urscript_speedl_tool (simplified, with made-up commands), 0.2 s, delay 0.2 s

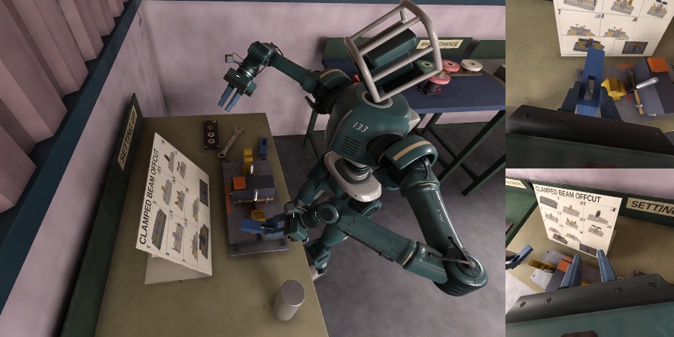R -70 532 758, -53 69 -49, -67 1 74, 29. L 92 721 391, -70 70 11, 15 0 99, 34. Base. Camera 896, 4 75 66, 100 -5 0

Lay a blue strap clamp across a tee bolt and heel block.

right: speedl(in_tool([0.000, 0.000, 0.000, 0.00, 0.00, 0.00]), a=5)
right: rq_move(187)
left: speedl(in_tool([0.135, 0.128, -0.005, -0.51, -0.01, 0.49]), a=5)
left: rq_move(255)
set_base([0.000, 0.000, 0.00])
